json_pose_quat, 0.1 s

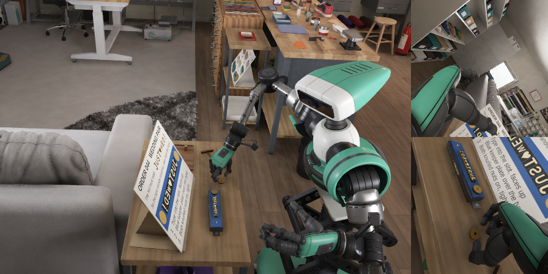R 446 -143 16, -2 0 -100, 77 64 -1, 20, tips 17 22 107, 17 71 108, 6 43 74, -10 40 66, -21 39 60. L 401 446 377, 65 -75 11, -76 -65 1, 96, tips 15 12 123, 21 -106 124, 4 -106 125, -13 -107 122, -28 -104 102. Base. Camera 678 1100 1029, -10 -84 -54, -99 9 6
{"right": {"position": [0.446, -0.143, 0.016], "rotation": [0.008, -0.425, -0.905, 0.002], "gripper": 0.020, "thumb": [0.017, 0.022, 0.107], "index": [0.017, 0.071, 0.108], "middle": [0.006, 0.043, 0.074], "ring": [-0.010, 0.040, 0.066], "little": [-0.021, 0.039, 0.060]}, "left": {"position": [0.401, 0.446, 0.377], "rotation": [0.314, 0.608, -0.274, 0.676], "gripper": 0.096, "thumb": [0.015, 0.012, 0.123], "index": [0.021, -0.106, 0.124], "middle": [0.004, -0.106, 0.125], "ring": [-0.013, -0.107, 0.122], "little": [-0.028, -0.104, 0.102]}, "base": [0.000, 0.000, 0.000]}

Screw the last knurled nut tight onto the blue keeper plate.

{"right": {"position": [0.446, -0.143, 0.014], "rotation": [0.008, -0.429, -0.903, 0.002], "gripper": 0.019, "thumb": [0.017, 0.023, 0.106], "middle": [0.006, 0.043, 0.073], "little": [-0.021, 0.039, 0.059]}}
